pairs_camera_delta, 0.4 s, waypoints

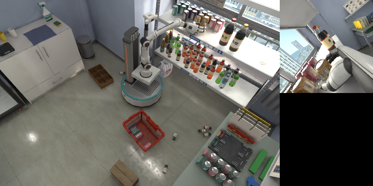R 704 -758 2022, 85 -22 48, 48 71 -52, 80, tips 22 16 176, 34 117 178, 9 117 178, -14 57 93, -30 56 85. Base. Camera 2333, 1 -59 -81

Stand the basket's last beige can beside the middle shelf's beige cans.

position x=-1 y=-1 z=+1 rotation rx=-0.2 ry=+6.2 rz=+10.0 grip=-12 thumb thumb_x=+0 thumb_y=+9 thumb_z=+0 index index_x=+0 index_y=-8 index_z=+0 middle middle_x=+0 middle_y=-8 middle_z=+0 ring ring_x=+0 ring_y=+0 ring_z=+0 little little_x=+0 little_y=+0 little_z=+0 | base forward=+0 left=+0 turn_left=+0.0
